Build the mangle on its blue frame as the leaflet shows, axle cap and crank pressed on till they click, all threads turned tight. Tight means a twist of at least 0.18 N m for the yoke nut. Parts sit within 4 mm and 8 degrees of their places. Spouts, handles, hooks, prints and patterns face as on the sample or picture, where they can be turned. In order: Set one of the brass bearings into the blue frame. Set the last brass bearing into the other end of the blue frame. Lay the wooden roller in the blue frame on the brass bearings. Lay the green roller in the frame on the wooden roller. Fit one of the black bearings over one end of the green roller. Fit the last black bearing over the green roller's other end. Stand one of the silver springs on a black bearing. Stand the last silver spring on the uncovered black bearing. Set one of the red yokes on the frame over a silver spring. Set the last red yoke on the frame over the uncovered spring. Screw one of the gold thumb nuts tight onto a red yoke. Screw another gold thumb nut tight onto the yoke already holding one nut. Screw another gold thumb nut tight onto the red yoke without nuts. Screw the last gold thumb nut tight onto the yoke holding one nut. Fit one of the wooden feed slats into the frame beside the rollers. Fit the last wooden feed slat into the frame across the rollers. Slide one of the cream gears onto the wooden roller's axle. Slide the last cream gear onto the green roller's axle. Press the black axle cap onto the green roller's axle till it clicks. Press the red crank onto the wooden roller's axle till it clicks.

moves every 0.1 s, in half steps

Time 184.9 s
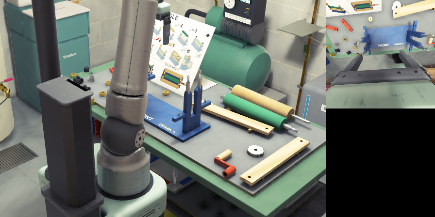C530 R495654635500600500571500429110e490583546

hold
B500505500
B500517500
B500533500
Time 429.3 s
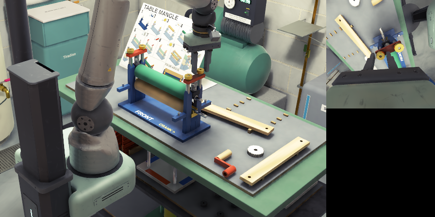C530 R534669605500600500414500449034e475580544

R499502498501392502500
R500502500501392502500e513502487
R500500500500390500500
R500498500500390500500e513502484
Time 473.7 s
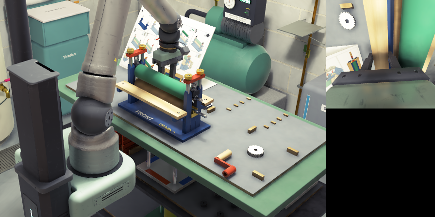C530 R507701645497600498429496430044e473589582

R500506500
R500500500
hold
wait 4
R500500500500500500510
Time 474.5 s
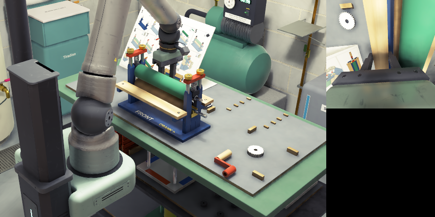C530 R507701645497600498429496430044e473589583

R500500500500500500506
hold
hold
hold
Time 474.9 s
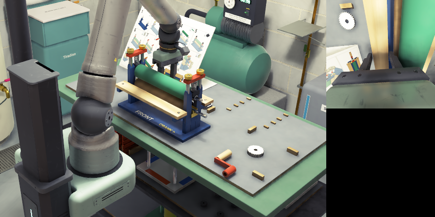C530 R507701645497600498429496430050e473589583

hold
R501482502495500504500
R504464502492500509500
R522454502497494512500
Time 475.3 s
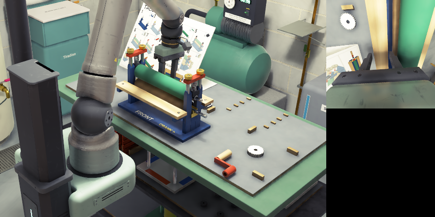C530 R508696646493600494430491429050e473590583

R544452501504488515500
R573462498511480520500
R593482497516474523500
R598518498518472526500
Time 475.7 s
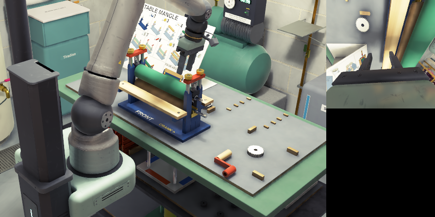C530 R525689645478598501444488418050e484592582

R588552498520470525500
R574576500522472524500
R558586499522474521500
R543584499521476519500
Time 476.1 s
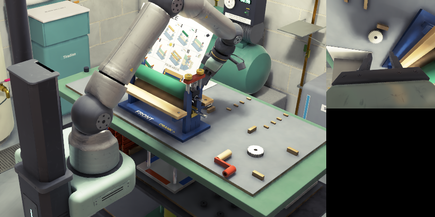C530 R541706645460591509465493407050e505606586

R533572499518480516500
R523552500513488510500
R513534500509492505500
R506516501
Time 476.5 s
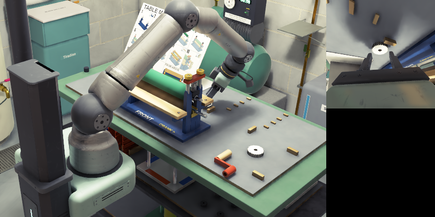C530 R545716645452587513474500403050e516616587

hold
hold
hold
R500500500500500500515
hold
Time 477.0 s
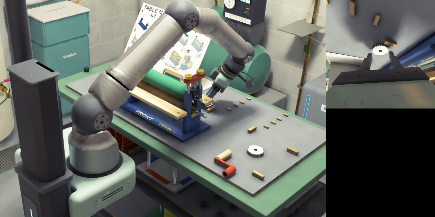C530 R545716645452587513474500403050e516617587

hold
hold
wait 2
R496512501
R493526501
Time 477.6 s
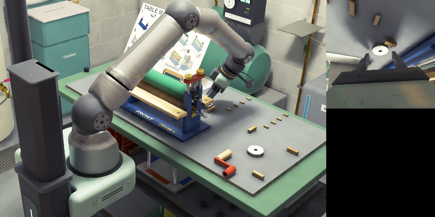C530 R545717646452587513474500403065e516617587

R493528503
R494522502
R496512501
hold
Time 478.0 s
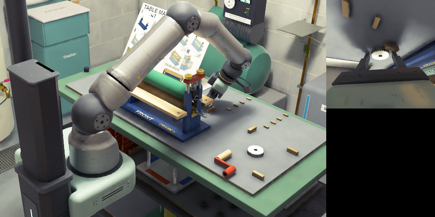C530 R543722646452587513474500403065e517619589

hold
hold
R500500500500500500460
R500500500500500500460
R500500500500500500460
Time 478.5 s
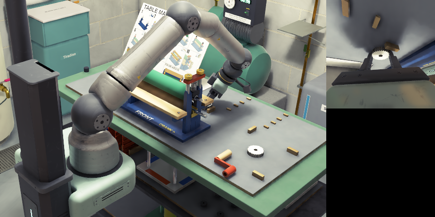C530 R543722646452587513474500403047e517619589

R500500500500500500490
R500500500500500500490
R500500500500500500490
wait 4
R500480497506496501500
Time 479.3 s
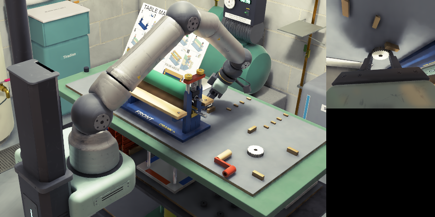C530 R543722646452587513474500403047e517619589

R501460492510488500500
R502446478524472498500
R507442467539456497500
R512440457546450494500
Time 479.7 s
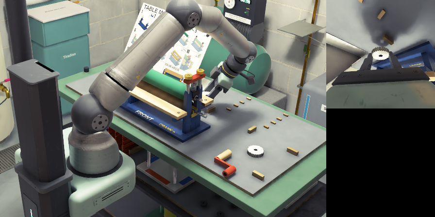C530 R544710640449584520500523403047e517612580

R515442458548448492500
R518444455548448492500
R524450453549450491500
R527454450551450487500
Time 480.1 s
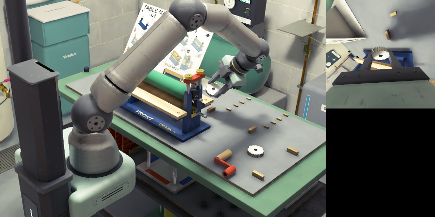C530 R549698630445578530537555425047e519607565

R528458449552452484500
R530462445552454484500
R531468442550454483500
R528476439551454480500
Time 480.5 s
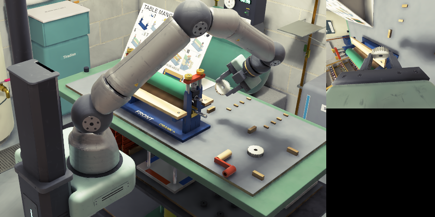C530 R556690618443572540565569469047e522606552

R524480437554456477500
R516488433554458477500
R506496431552460476500
R489504432554460475500
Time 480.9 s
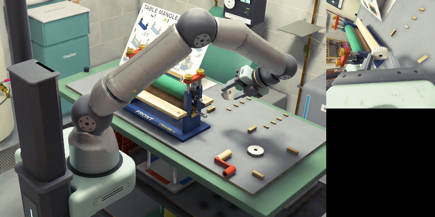C530 R559688605441565548578561514047e524607537

R476508435554462472500
R465512441555464469500e489502422
R457514447553466470500
R455512457549470471500
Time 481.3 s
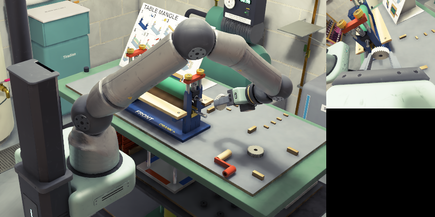C530 R550691590439555558577524559047e522608520

R458510467541474475500
R467508478531482481500
R479506486518490488500
R491502495509494495500
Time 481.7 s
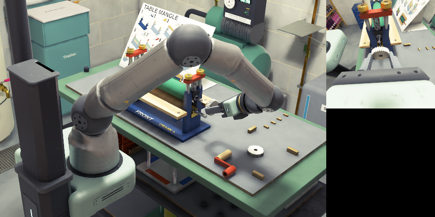C530 R544692586439550561571501570047e519608511

hold
hold
hold
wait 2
R499500498502500499500
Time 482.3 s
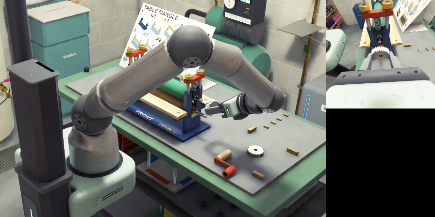C530 R544692586439550561571501571047e519609510

hold
R500500500
hold
R500502500
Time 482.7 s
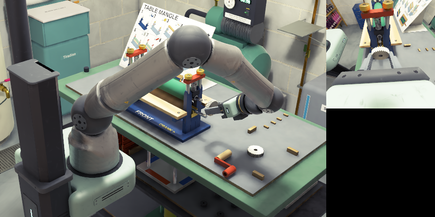C530 R544692585439550562571500571047e519609510

R498512501
R497526503
R495536504
R497540505500500497500
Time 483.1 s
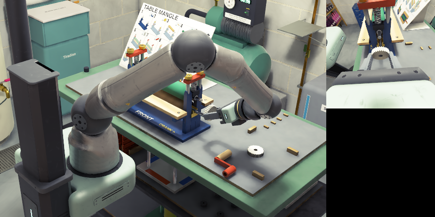C530 R543698586439550562571500571047e521611510

R497532505
R497522503
hold
R500504500
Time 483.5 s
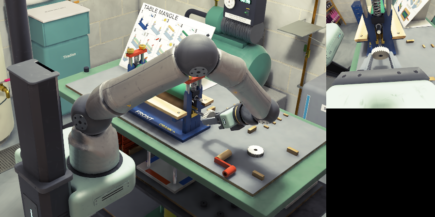C530 R543702587439550562571499571047e524614509

hold
hold
hold
R497498503
R492500506
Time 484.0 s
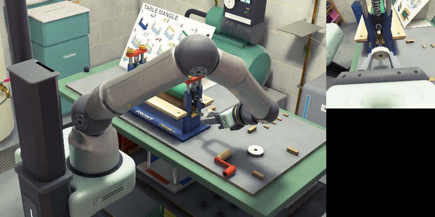C530 R542702587439550562571499571047e523614510

R492500509
R493500508
R491498508
R492498506
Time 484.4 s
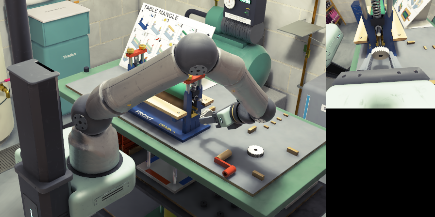C530 R540703589439551562571499571047e523613510

R495498504
hold
R500498500
hold
R497498503
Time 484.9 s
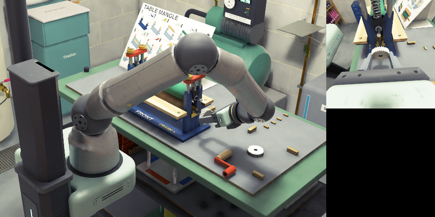C530 R540703589439550561571499571047e523613510

R492498509
R485498517
R481498521
R479498519
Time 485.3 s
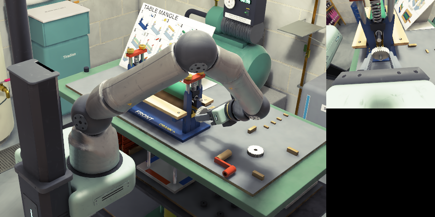C530 R536703593439550561571499571047e523612511

R483496517
R486496514
R487496513501500502500
R492496509
